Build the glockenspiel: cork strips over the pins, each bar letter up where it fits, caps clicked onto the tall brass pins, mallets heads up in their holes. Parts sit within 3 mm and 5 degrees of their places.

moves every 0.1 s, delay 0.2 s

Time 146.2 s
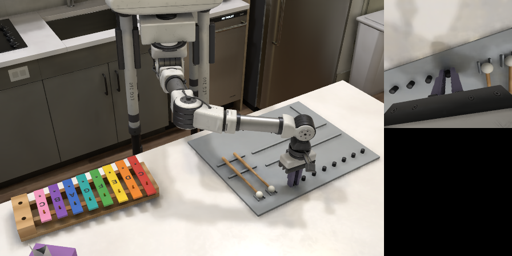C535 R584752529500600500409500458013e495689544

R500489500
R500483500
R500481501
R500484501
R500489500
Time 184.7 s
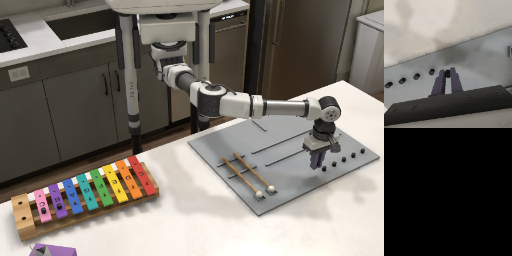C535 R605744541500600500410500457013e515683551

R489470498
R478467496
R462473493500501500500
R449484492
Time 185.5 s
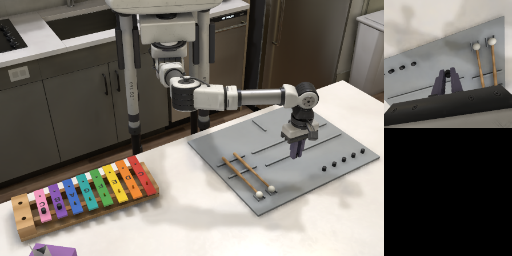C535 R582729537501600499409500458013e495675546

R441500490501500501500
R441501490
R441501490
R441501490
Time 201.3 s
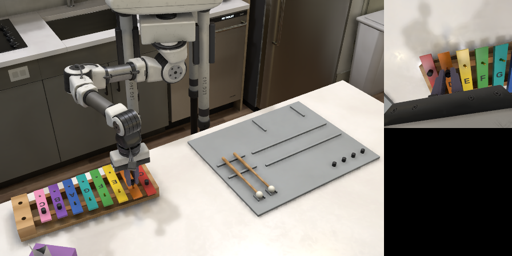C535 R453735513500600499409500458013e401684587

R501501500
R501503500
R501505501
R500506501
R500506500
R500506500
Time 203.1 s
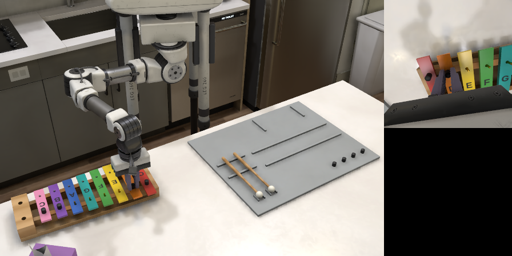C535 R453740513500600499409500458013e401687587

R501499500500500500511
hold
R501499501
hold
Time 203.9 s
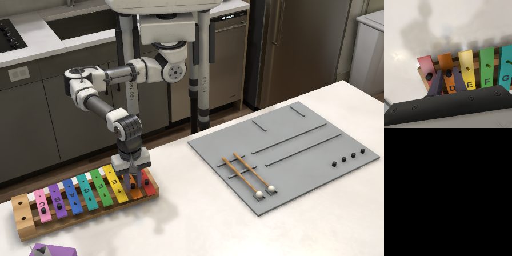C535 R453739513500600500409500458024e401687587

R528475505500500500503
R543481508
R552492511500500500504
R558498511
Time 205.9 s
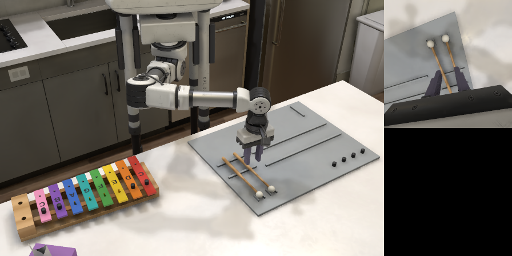C535 R552729533500600500409500458031e463673547

R558499512
R555499511
R551500510
R544500508
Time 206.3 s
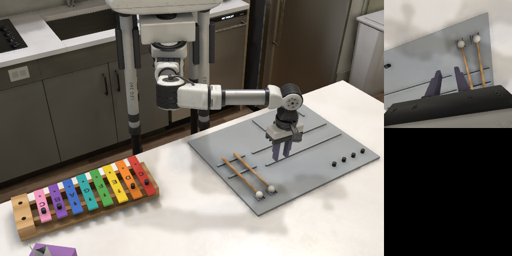C535 R575729537500600501409500458031e486673546

R538500507499500499500
R530500506
R524500505
R517500503
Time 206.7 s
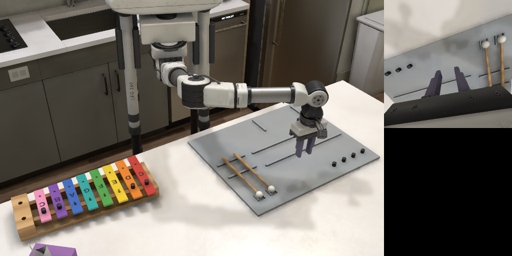C535 R594729541500600500409500458031e504674549

R511500502
R505500501
hold
R501499500
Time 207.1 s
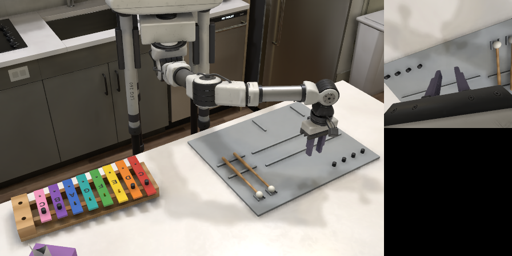C535 R601729543500600500409500458031e512675551

hold
hold
B500501500
B498507500
B495516500
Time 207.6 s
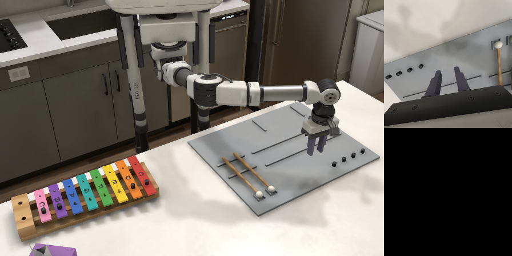C535 R602729543500600500409500458031e512675552

B492526501
B491533501
B490537501
B490537500
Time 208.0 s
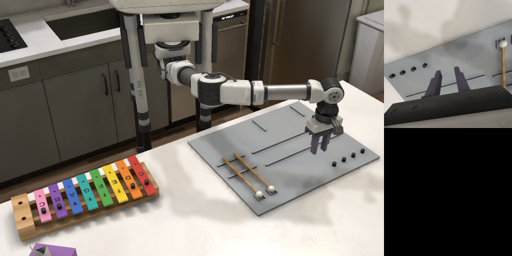C535 R607729545501600500409500458031e517675554

B490534500
B492527500
B494519501
hold
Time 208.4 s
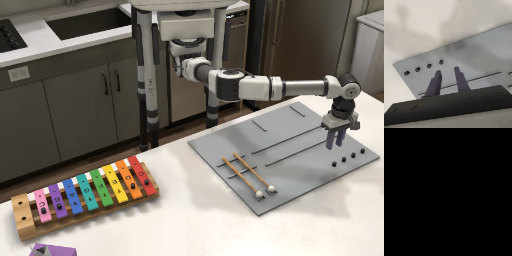C535 R622729551500600500409500458031e532675560

hold
hold
hold
hold
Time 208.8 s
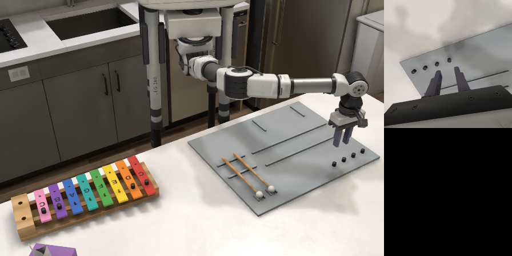C535 R627729554500600500409500458031e537675562

hold
hold
hold
R500507500500500500497
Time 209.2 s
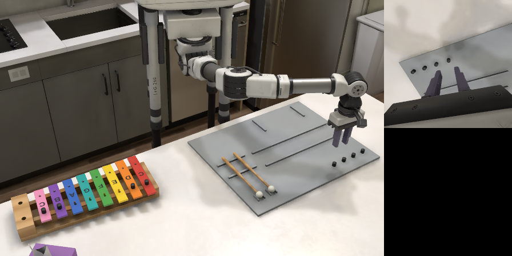C535 R626729554500600500409500458031e536675562

R500516500
R499526499
R499531499
R499533500
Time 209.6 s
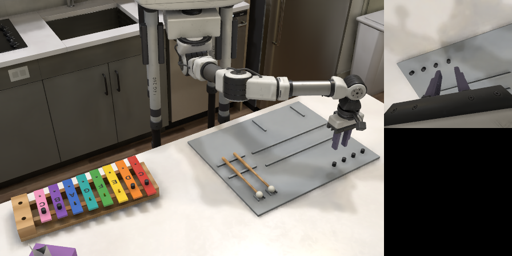C535 R626733554500600500409500458031e536676562

R500530500
R500526500
R500521499
R500516500500500500497
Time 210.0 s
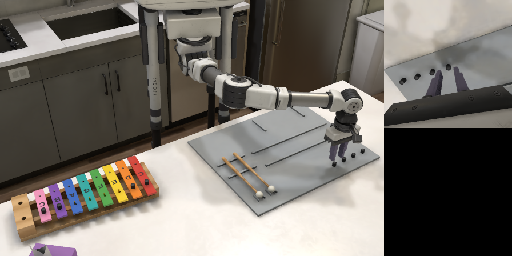C535 R626746553500600500409500458028e536682561

R500511500
R500507500
R500504500
R500502500
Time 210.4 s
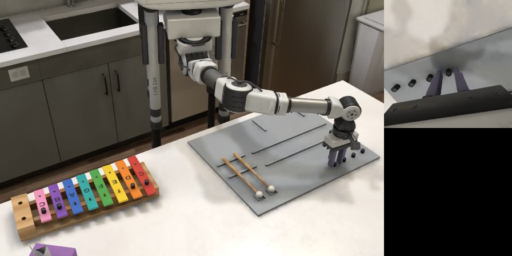C535 R626752553500600500409500458027e536685560

hold
R500500500500500500475
hold
hold
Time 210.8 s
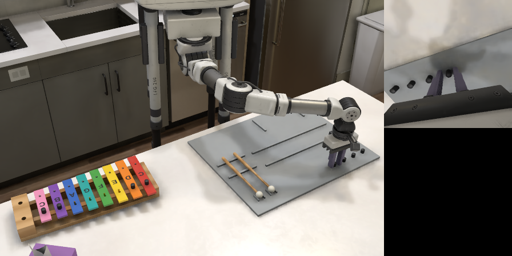C535 R626752553500600500409500458018e536686560

hold
R500496500
R500489500
R500483500
R500481500
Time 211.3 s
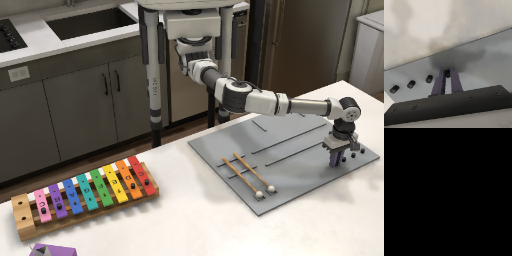C535 R626752553500600500409500458013e536685560

R500484500
R500489500
R500494500
hold
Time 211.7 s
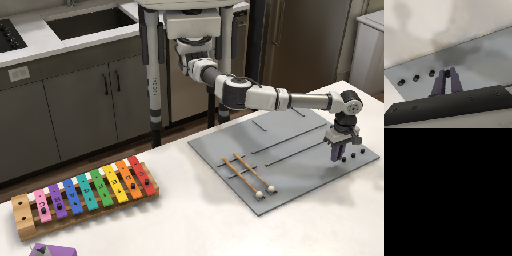C535 R626745553500600500409500458013e536682560

hold
hold
R499491500
R497481499
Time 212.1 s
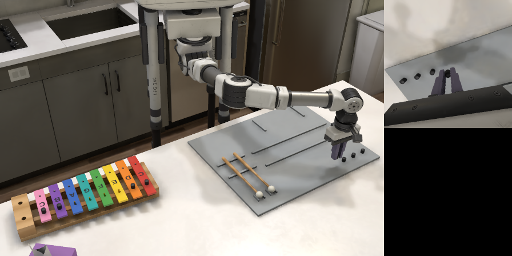C535 R626744553500600500409500458013e536681561

R489470497
R478468495
R463474491
R451485488
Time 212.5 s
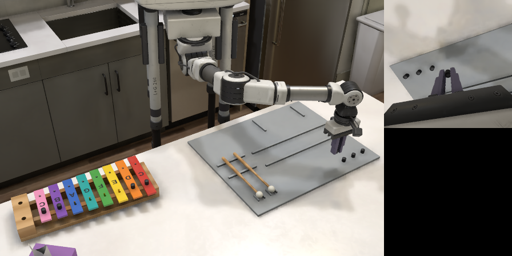C535 R623735553500600500409500458013e534678561

R444494486501500501500
R443498486
R443500486
R443500486
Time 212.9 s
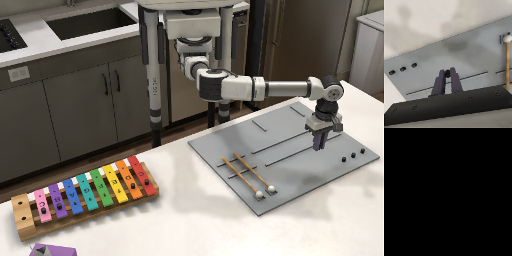C535 R604730548500600500409500458013e516673557

R442501486
R442500486e446502505
R443500486e449505507
R443501486e450502511
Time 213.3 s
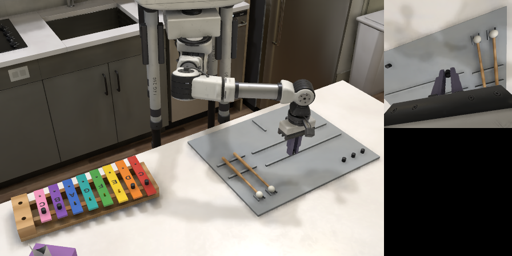C535 R581729542500600500409500458013e494671557

R443501486e451502514
R442500486
R443500486
R443500486
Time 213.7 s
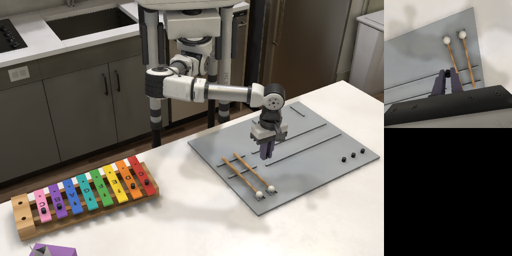C535 R558729537501600500409500458013e473673561

R443500487501500501500
R443500486
R443500486
R443500486
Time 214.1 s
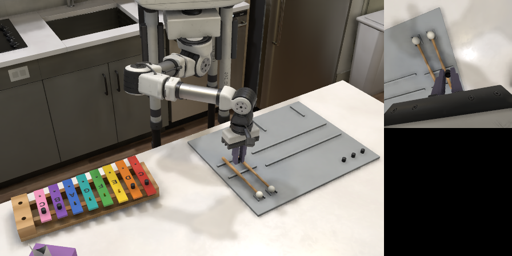C535 R535729531500600500409500458013e455674569

R443500486
R443500486
R443500486e475508523
R443500487
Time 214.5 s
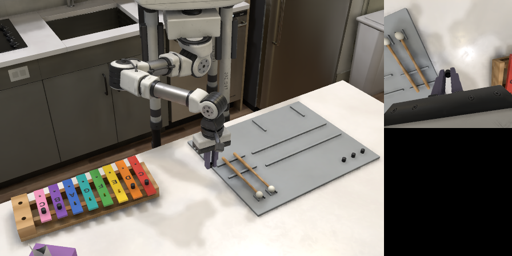C535 R512729525500600500409500458013e442675579

R443500486
R443500486
R443500486
R443500486500500500500
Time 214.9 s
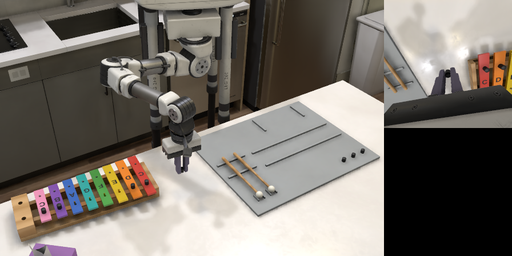C535 R489729520500600500409500458013e433678588

R443500486
R444500487
R448500488
R453500489
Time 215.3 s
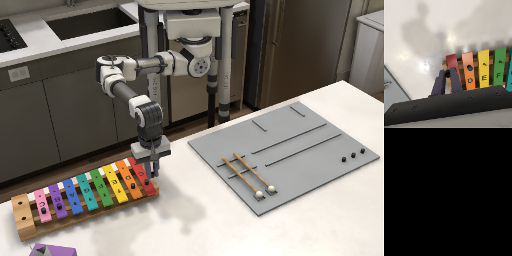C535 R466729514500600500409500458013e428679595

R460501490
R467504492
R477509494
R486514496
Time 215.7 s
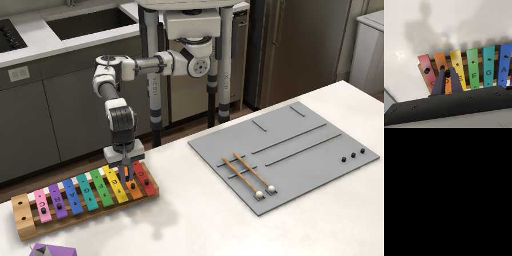C535 R447730510500600500409500458013e426680597

R494513498
R498510500
R499504500500500500500
R500502500
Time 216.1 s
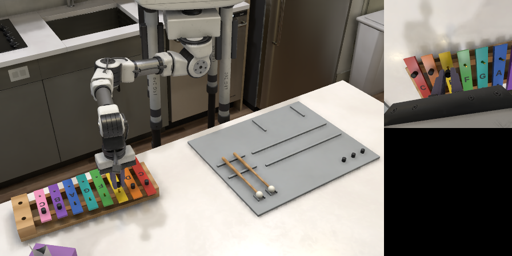C535 R442735508500600500409500458013e426683597

hold
hold
R500501500
R500502499
R500505499
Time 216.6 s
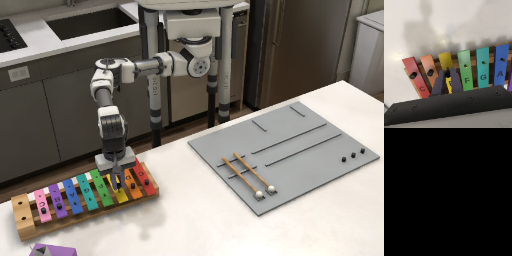C535 R442736508500600500409500458013e426683597

R500506499
R500507500
R500506500
R500507500
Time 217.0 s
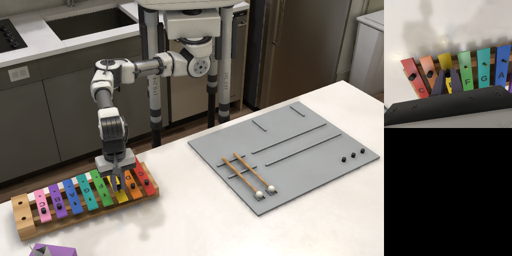C535 R442737508500600500409500458013e426684597

R500506500
R500506500
R500506500
R500509500
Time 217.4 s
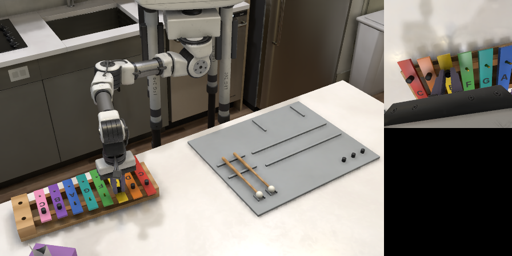C535 R442739508500600500409500458013e425685597

R500511500
R500512500
R500501499
hold
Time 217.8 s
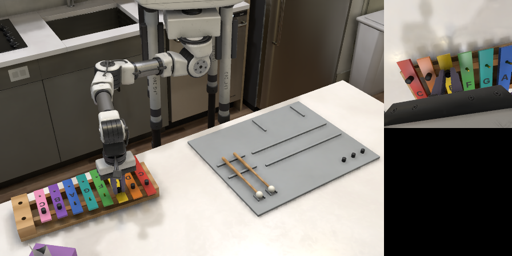C535 R442740508500600499409499458013e425686597

hold
hold
hold
hold
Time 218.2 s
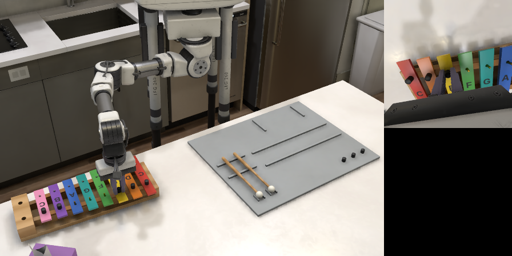C535 R442740508500600500409500458013e425686597

R500500499500500500511
hold
hold
hold
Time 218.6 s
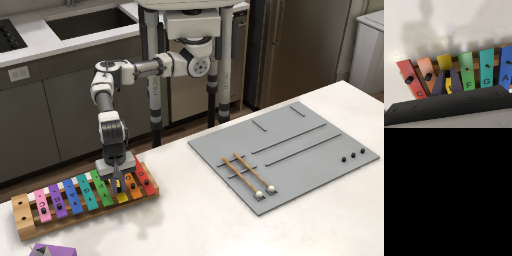C535 R442740508500600500409500458013e425685597

hold
hold
R500499500
R501493501
R503484501
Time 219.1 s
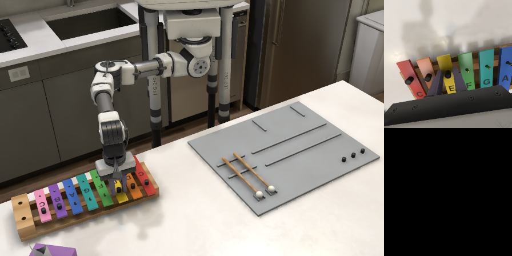C535 R442740508500600500409500458024e425685596

R514476504
R527473507500500500503
R541480510
R551491513500500500504
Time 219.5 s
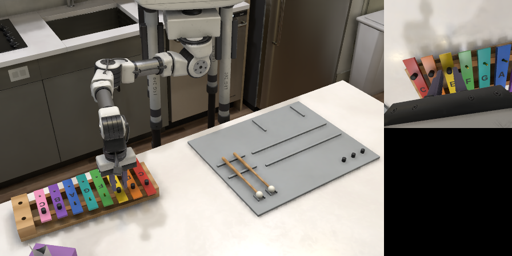C535 R444735508500600500409500458024e426683597

R557499515
R558500515
R558500515
R558500515
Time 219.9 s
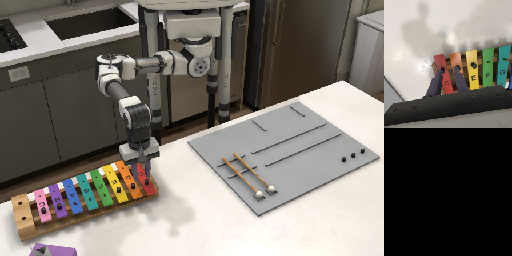C535 R463729513500600500409500458028e427679596

R558500515
R558500515500500500503
R558500515
R558500515
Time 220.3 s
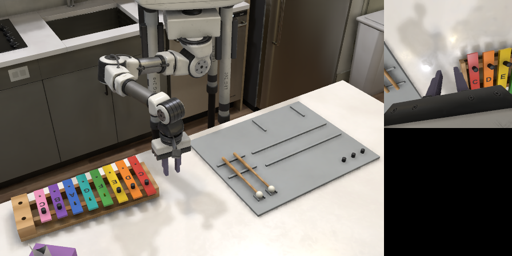C535 R486729520500600500409500458028e431677591

R558501515
R558501515e525500475
R557500515
R557500515
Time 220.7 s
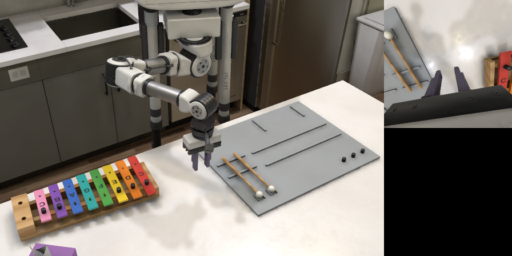C535 R510729526500600500409499458031e439674582

R558500515
R558500515
R558500515
R558500515
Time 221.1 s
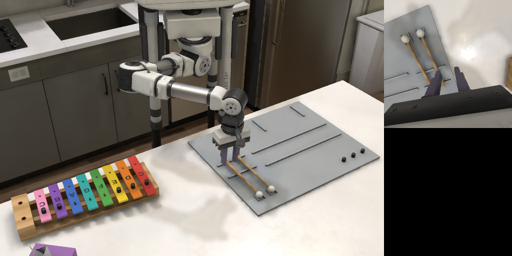C535 R533729532499600500409500458031e452673571

R559500516499500499500
R558499515
R558499515
R558500515
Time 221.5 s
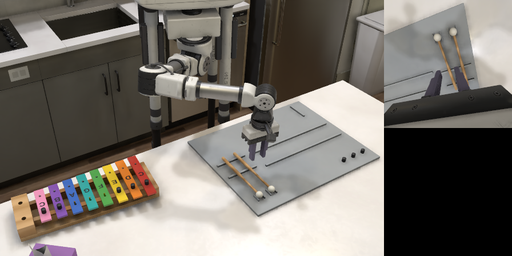C535 R556729538500600500409500458031e470671562

R558500516
R558500515
R558500515
R558500515
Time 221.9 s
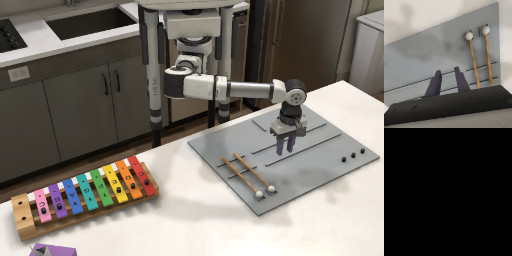C535 R580729544500600500409500458031e491670557

R558500516
R558499516
R557499516
R556500515499500499500
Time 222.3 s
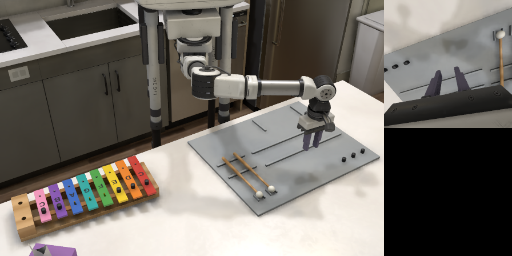C535 R603729551499600501409500458031e513671557

R553503514
R548508512
R535517508
R522525505
